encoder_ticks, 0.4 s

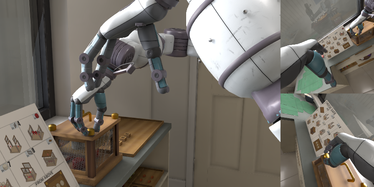R joints 125 14 -92 97 73 -63 45, 698 227 191, -4 -2 -100, 73 69 -5, 16, tips 20 40 154, 34 79 155, 9 74 154. L joints 12 79 65 120 90 -103 19, 459 546 411, 0 1 -100, -100 2 0, 119, tips 21 14 152, 30 -130 154, 6 -130 154. Torso joints 427. Base. Camera 230 1171 543, 30 -93 -23, -95 -31 0
3466,2210,1004,3150,2879,1331,2561,16,20,40,154,34,79,155,9,74,154,2181,2944,2787,3418,3075,879,2270,119,21,14,152,30,-130,154,6,-130,154,427,0,0,2048

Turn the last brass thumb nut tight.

3492,2120,981,3140,2772,1053,3101,1,23,51,151,33,73,153,9,72,153,2180,2943,2786,3418,3073,880,2269,119,21,14,152,30,-130,154,6,-130,154,428,0,0,2048
